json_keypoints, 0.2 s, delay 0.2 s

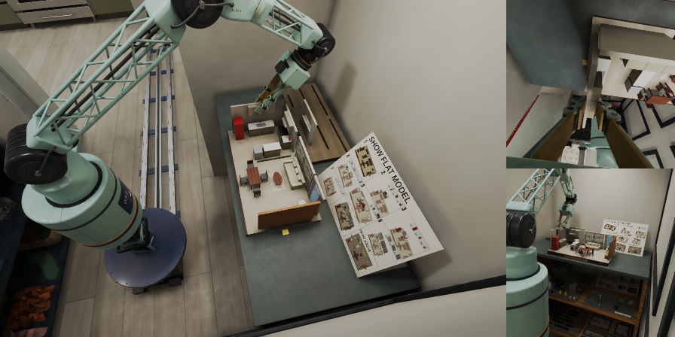R 780 166 185, -64 4 -77, -7 -100 1, 23. Base. Camera 540 -605 949, 14 52 -84, 96 -28 -1
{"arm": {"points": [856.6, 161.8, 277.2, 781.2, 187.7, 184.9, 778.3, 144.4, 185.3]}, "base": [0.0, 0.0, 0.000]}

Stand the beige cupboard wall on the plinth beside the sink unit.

{"arm": {"points": [855.6, 162.3, 271.3, 780.8, 183.1, 178.3, 778.5, 148.7, 178.8]}, "base": [0.0, 0.2, 0.000]}
